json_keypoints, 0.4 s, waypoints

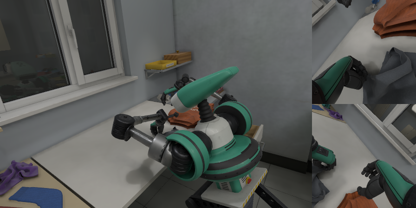R 599 -228 959, 11 8 -99, 83 55 13, 39, tips 15 20 124, 21 74 126, 4 75 125, -12 75 122, -27 77 109. L 550 -77 792, 5 -1 -100, -93 37 -5, 0, tips 16 -50 117, 20 -58 123, 4 -60 122, -12 -62 122, -28 -64 109. Base. Camera -306 691 1442, 70 -62 -35, -69 -72 -9
{"right": {"points": [585.9, -237.4, 1078.0, 574.3, -244.6, 955.2, 623.2, -212.1, 962.9], "thumb": [14.7, 19.9, 124.3], "index": [21.4, 73.7, 125.6], "middle": [4.2, 74.6, 125.2], "ring": [-12.4, 74.6, 121.5], "little": [-27.3, 77.0, 109.3]}, "left": {"points": [544.3, -75.2, 911.7, 541.0, -72.9, 791.4, 559.5, -80.4, 792.4], "thumb": [16.2, -50.0, 117.4], "index": [20.4, -58.3, 123.0], "middle": [4.2, -60.3, 122.4], "ring": [-12.5, -62.2, 121.6], "little": [-27.6, -64.3, 109.3]}, "base": [0.0, 0.0, 0.000]}

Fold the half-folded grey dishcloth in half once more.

{"right": {"points": [586.3, -237.2, 1077.5, 574.8, -244.3, 954.7, 623.5, -212.0, 962.4], "thumb": [14.8, 20.0, 124.4], "middle": [4.2, 73.8, 125.1], "ring": [-12.4, 74.7, 121.5], "little": [-27.4, 76.3, 109.3]}, "left": {"points": [541.3, -73.5, 909.2, 538.2, -71.0, 788.5, 562.1, -80.6, 790.5], "thumb": [15.0, -38.9, 124.7], "index": [21.4, -59.3, 125.2], "middle": [4.1, -58.5, 125.6], "ring": [-12.5, -55.7, 121.6], "little": [-27.6, -57.5, 109.4]}, "base": [-0.1, 0.0, 0.000]}
